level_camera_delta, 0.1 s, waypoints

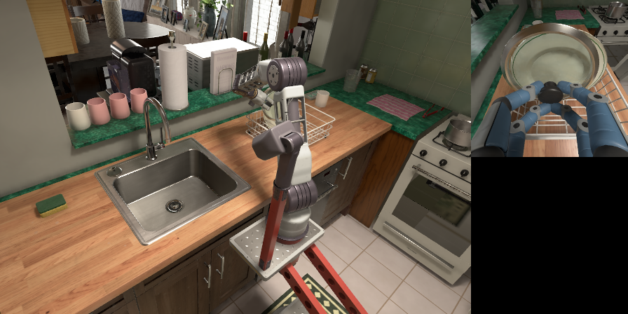R 218 698 1396, 61 61 51, 65 0 -76, 20, tips 20 -16 145, 18 20 145, -18 7 144, -18 -4 143. Base. Camera 920, 4 60 80, 100 -7 0

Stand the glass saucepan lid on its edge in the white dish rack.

R499501499500500500486t499528485i504460476m500469479r500531477 B500500500
